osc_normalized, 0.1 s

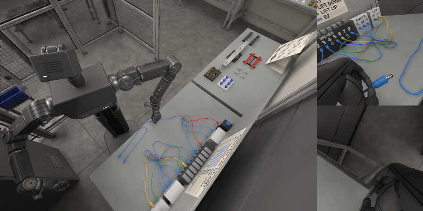R 371 -338 136, 9 93 -36, 29 -37 -88, 10, tips 14 23 91, 14 55 92, 6 37 62, -8 34 55, -18 33 50. L 204 316 73, 1 -35 -94, -100 -2 0, 0, tips 15 -32 90, 16 -45 91, 5 -37 54, -8 -36 48, -18 -35 43. Base. Camera 593 146 1160, -41 23 -89, 45 89 2

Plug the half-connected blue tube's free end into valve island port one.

[0.000, 0.000, 0.000, 0.000, 0.000, 0.000, 0.75, 0.000, 0.000, 0.000, 0.000, 0.000, 0.000, 0.000, 0.000, 0.000, 0.000, 0.000, 0.000, 0.000, 0.000, 0.000, 0.064, 0.053, 0.052, 0.001, 0.000, 0.145, 1.00, 0.000, 0.000, 0.000, 0.000, 0.000, 0.000, 0.000, 0.000, 0.000, 0.000, 0.000, 0.000, 0.000, 0.000, 0.000, 0.000, 0.000, 0.000]
